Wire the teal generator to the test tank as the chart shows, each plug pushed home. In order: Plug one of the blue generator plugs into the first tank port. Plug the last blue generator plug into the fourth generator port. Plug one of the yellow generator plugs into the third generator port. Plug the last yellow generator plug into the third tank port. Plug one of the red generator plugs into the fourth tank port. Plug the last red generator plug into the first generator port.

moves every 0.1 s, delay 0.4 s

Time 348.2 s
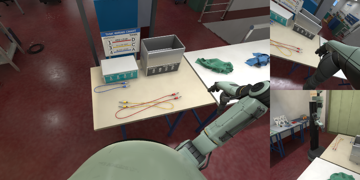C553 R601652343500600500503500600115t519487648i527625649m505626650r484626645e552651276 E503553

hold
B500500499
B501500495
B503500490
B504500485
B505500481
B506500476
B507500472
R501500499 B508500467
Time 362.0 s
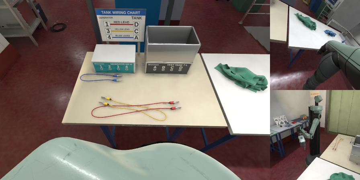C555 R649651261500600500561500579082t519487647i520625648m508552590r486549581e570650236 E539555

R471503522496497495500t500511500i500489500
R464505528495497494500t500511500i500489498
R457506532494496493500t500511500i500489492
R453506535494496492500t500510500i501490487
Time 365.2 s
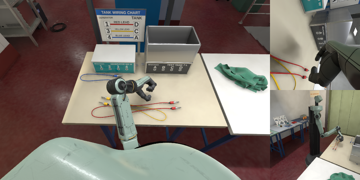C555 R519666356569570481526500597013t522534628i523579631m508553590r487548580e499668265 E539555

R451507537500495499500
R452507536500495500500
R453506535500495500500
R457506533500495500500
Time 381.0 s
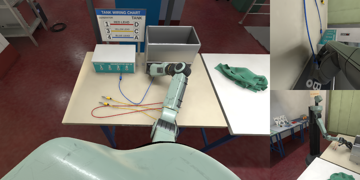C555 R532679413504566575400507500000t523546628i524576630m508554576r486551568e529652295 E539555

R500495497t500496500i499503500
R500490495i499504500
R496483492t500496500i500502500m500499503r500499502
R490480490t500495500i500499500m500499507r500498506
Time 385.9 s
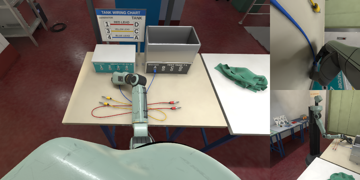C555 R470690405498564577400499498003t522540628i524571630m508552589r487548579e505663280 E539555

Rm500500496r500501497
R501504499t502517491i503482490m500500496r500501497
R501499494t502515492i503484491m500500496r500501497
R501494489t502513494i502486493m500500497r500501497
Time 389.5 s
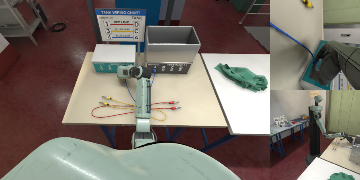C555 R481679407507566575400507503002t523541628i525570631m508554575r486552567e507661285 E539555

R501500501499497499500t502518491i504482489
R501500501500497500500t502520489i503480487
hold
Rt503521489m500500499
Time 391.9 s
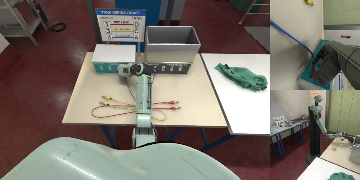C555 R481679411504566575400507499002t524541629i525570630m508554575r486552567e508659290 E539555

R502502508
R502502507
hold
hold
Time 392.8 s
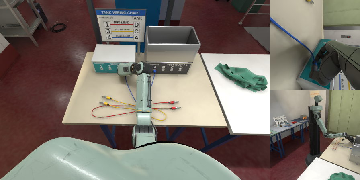C555 R481679413504566575400507499002t524541628i525570630m508554575r486552567e508658292 E539555

hold
R501502499t501516492i503484491
R501502501t500505497i501494497
Rt500499500i500501500
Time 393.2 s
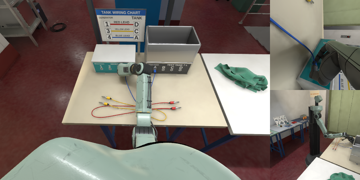C555 R481679412505566575400507500002t523541629i524570631m508554575r486552567e508658290 E539555

hold
R501501500t500499500i500501500
R501500499t500499500i500501500
R500495497t500496500i499503500
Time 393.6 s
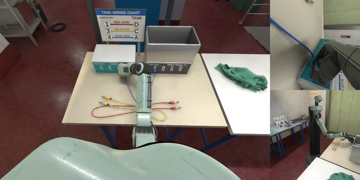C555 R481679413504566575400507499002t523541629i524570631m508554575r486552567e508658290 E539555

R500488494t500494500i499507499m500499504r500498503
R499481490499502500500t500496500i499506499m500498508r500497507
R498477486497505500500i500503499m500499510r500497508
R495480482492510501500t499501500m500499509r500498508
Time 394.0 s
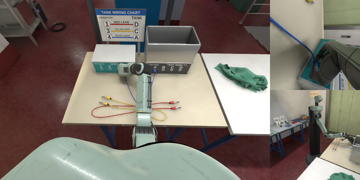C555 R481679412505566575400508499005t523539629i524573631m508554575r486552567e508658290 E539555

R494486480488516502500t499499500i500501500m500500506
R493494480486520504500r500500504
R491500480484523505500m500500502
R491502480483525507500
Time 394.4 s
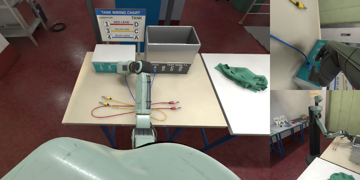C555 R481670407509569572400507505011t523535629i523578630m508552584r487549575e507659288 E539555

R491502480484526508500
R491503479484526510500
R491503478485526512500
R492503478487526513500
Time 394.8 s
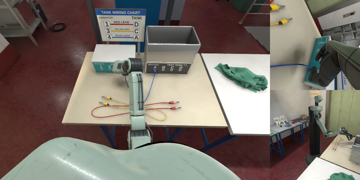C555 R478669396524584549407506535012t522534629i523579630m508552589r487548580e503659287 E539555

R492503478488525514500
R492502478489525516500
R492503478491526517500
R492504477493526517500
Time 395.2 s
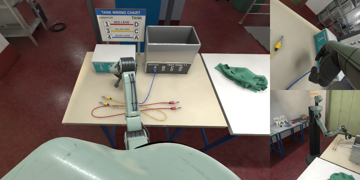C555 R475671385522596518427504568012t522534629i523579630m508552589r487548580e499659287 E539555

R492503477494525518500
R492503477496525518500
R492503477498525518500
R492504477500524518500
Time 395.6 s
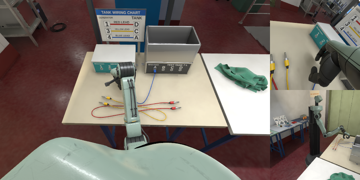C555 R470673374501600498459502591012t522534629i523579630m508552589r487548580e499662281 E539555

R492505479501522517500
R493508482502519514500
R495513485502516511500
R497517491502510507500
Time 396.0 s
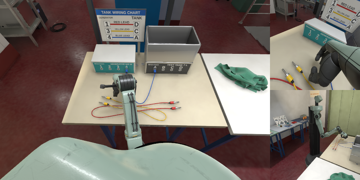C555 R466674364471596498497501600012t522534629i523579630m508552589r487548580e501668267 E539555

R498517496501504503500
R499511499
R500504500
hold
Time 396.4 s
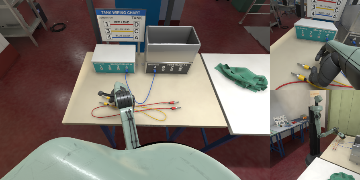C555 R462678357454588511524500597013t522534629i523579630m508552589r487548580e504671249 E539555

hold
R494504504496500502500
R488508508491500503500
R485510510490500503500
R485511510490501503500
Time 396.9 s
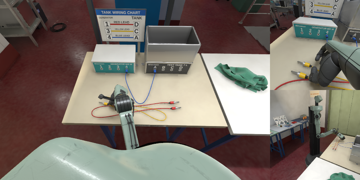C555 R462682357453587512526500597013t522534629i523579630m508552589r487548580e505672245 E539555

R490510506493501502500
R495509503496500501500
R499509502
R501509502501500499500
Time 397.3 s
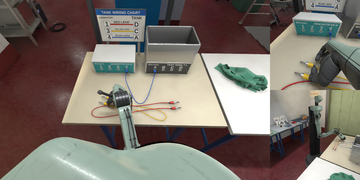C555 R457685359450587503526511596013t522534629i523579630m508552589r487548580e503671252 E539555

R501507504503500499500
R501504506505500499500
R502503507508500498500
R502504506510500497500
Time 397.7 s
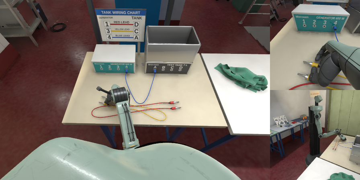C555 R454689361448586497526519595013t522534629i523579630m508552589r487548580e502670256 E539555

R502506504509501497500
R501507502507501497500t499502500i500499500
R499506500505500498500t498504500i500495500
R499502500t499500500
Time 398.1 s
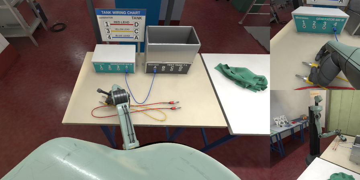C555 R455691364450587503526511596013t523534629i523579630m508552589r487548580e502671254 E539555

hold
Ri500495500
hold
R500502499t499498501i500496501
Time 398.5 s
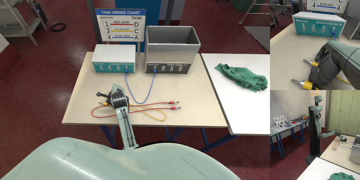C555 R456692366453587512526501596010t523536628i523578630m508552589r487548580e503671250 E539555

Ri500496501
Ri500495500
Ri501495500
Rt499499500i500499499
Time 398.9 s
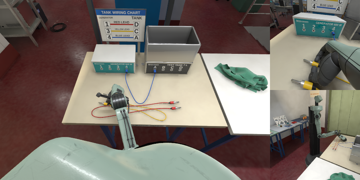C555 R455692366453587513527500596007t523536628i524573630m508552589r487548580e503671250 E539555

Rt500507497i501494496m500500498r500500498
Rt501515494i503487492m500500496r500500496
Rt502521491i504482489
Rt502518492m500500496r500500496
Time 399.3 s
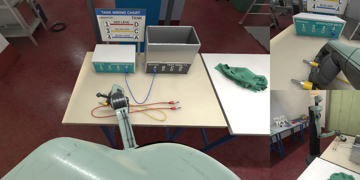C555 R456692366453587513527500596005t523535628i524568631m508552589r487548580e503671250 E539555

Rt502520491i500481488m500500496r500500497
Rm500500496r500500497
Ri504481489m500500496r500501497
Rm500500496r500501497
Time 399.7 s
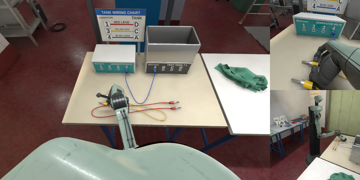C555 R456692366453587513527500596002t523538627i529566630m508552586r487549576e503671250 E539555

R500500500t502518492i503482490m500500496r500501497
R500492500t502515493i503485491m500500497r500501497
R500482501t502513494i502486492m500501498r500501497
R501473502500502500500t502510496i501490494m500501498
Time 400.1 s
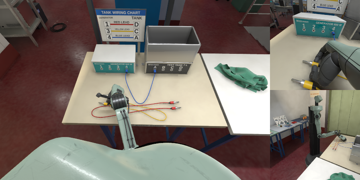C555 R455692366453587513527500596001t522539627i525566630m508552581r487549573e503671250 E539555

R502469502500506500500t502505498i499494497m500501498r500501498
R503473506499513500500m500501498r500502499
R505481509499519500500m500501499r500501499
R506489512499525500500t502507497i501492496
